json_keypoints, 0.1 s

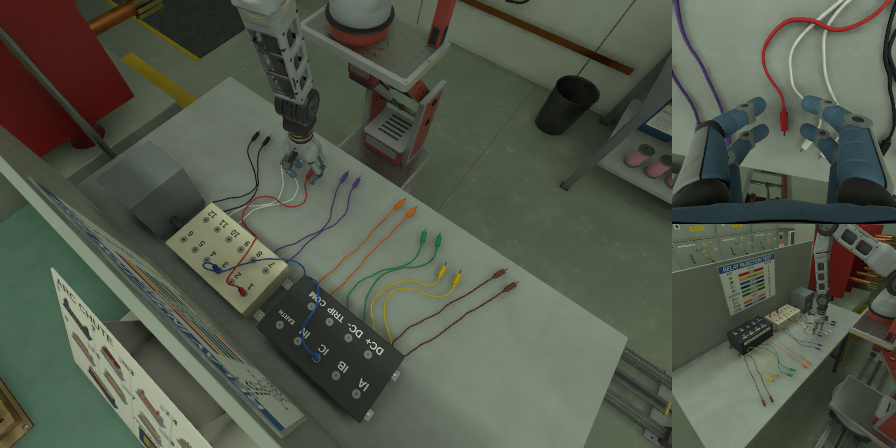R 477 83 45, 1 1 -100, 30 -96 0, 39, tips 18 -27 147, 18 28 146, -18 27 147, -18 -27 147. Base. Camera 862 500 830, -36 -28 -89, -64 77 1
{"arm": {"points": [476.3, 82.2, 165.2, 468.4, 111.0, 45.3, 485.9, 54.8, 45.1], "thumb": [18.2, -27.2, 146.6], "index": [18.4, 27.7, 146.4], "middle": [-18.4, 27.2, 146.5], "ring": [-18.4, -27.2, 146.6]}, "base": [0.0, 0.0, 0.000]}

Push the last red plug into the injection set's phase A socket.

{"arm": {"points": [475.6, 84.3, 153.2, 469.0, 108.7, 33.3, 483.7, 61.3, 33.1], "thumb": [18.2, -23.0, 146.6], "index": [18.4, 23.1, 146.4], "middle": [-18.4, 22.7, 146.5], "ring": [-18.4, -22.9, 146.6]}}
